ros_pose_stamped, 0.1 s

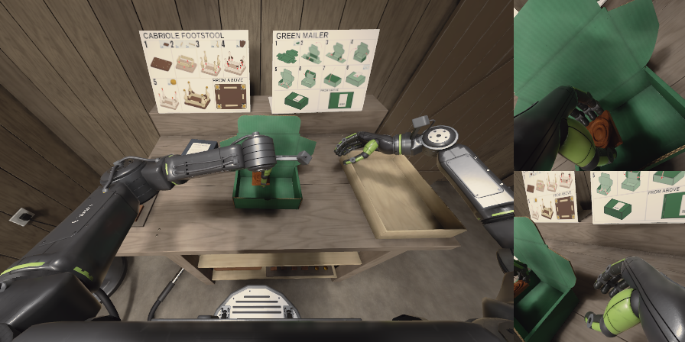R 514 -288 1014, -17 75 -64, 97 23 1, 37, tips 15 21 124, 21 73 125, 4 73 125, -12 73 122, -27 76 109. L 465 -25 972, 0 1 -100, -100 4 0, 52, tips 15 -12 124, 21 -79 125, 4 -79 126, -12 -75 122, -27 -74 109. Base. Head 0 49. Camera 102 -3 1409, 66 0 -75, 0 -100 0
right_pose: {position: {x: 0.5135, y: -0.2880, z: 1.0135}, orientation: {x: -0.561, y: -0.712, z: -0.265, w: 0.329}}
right_gripper: {position: 0.0370}
right_thumb: {thumb_x: 0.0149, thumb_y: 0.0209, thumb_z: 0.1244}
right_index: {index_x: 0.0209, index_y: 0.0727, index_z: 0.1253}
right_middle: {middle_x: 0.0044, middle_y: 0.0731, middle_z: 0.1251}
right_ring: {ring_x: -0.0120, ring_y: 0.0734, ring_z: 0.1219}
right_little: {little_x: -0.0271, little_y: 0.0759, little_z: 0.1091}
left_pose: {position: {x: 0.4646, y: -0.0247, z: 0.9721}, orientation: {x: -0.693, y: 0.721, z: 0.002, w: 0.004}}
left_gripper: {position: 0.0519}
left_thumb: {thumb_x: 0.0153, thumb_y: -0.0119, thumb_z: 0.1244}
left_index: {index_x: 0.0215, index_y: -0.0787, index_z: 0.1255}
left_middle: {middle_x: 0.0043, middle_y: -0.0789, middle_z: 0.1257}
left_ring: {ring_x: -0.0123, ring_y: -0.0746, ring_z: 0.1215}
left_little: {little_x: -0.0274, little_y: -0.0736, little_z: 0.1092}
base: {forward: 0.0000, left: 0.0000, turn_left: 0.000}
head: {pan: -0.002, tilt: 0.851}

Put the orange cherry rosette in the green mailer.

right_pose: {position: {x: 0.5137, y: -0.2879, z: 1.0134}, orientation: {x: -0.561, y: -0.712, z: -0.265, w: 0.329}}
right_gripper: {position: 0.0373}
right_thumb: {thumb_x: 0.0152, thumb_y: 0.0212, thumb_z: 0.1245}
right_index: {index_x: 0.0209, index_y: 0.0729, index_z: 0.1254}
right_middle: {middle_x: 0.0045, middle_y: 0.0728, middle_z: 0.1248}
right_ring: {ring_x: -0.0120, ring_y: 0.0733, ring_z: 0.1220}
right_little: {little_x: -0.0270, little_y: 0.0758, little_z: 0.1090}
left_pose: {position: {x: 0.4630, y: -0.0756, z: 0.9699}, orientation: {x: -0.693, y: 0.721, z: 0.000, w: 0.004}}
left_gripper: {position: 0.0369}
left_thumb: {thumb_x: 0.0170, thumb_y: -0.0470, thumb_z: 0.1164}
left_index: {index_x: 0.0203, index_y: -0.0581, index_z: 0.1214}
left_middle: {middle_x: 0.0041, middle_y: -0.0667, middle_z: 0.1226}
left_ring: {ring_x: -0.0118, ring_y: -0.0716, ring_z: 0.1207}
left_little: {little_x: -0.0273, little_y: -0.0740, little_z: 0.1092}
base: {forward: -0.0002, left: 0.0000, turn_left: 0.000}
head: {pan: 0.000, tilt: 0.848}
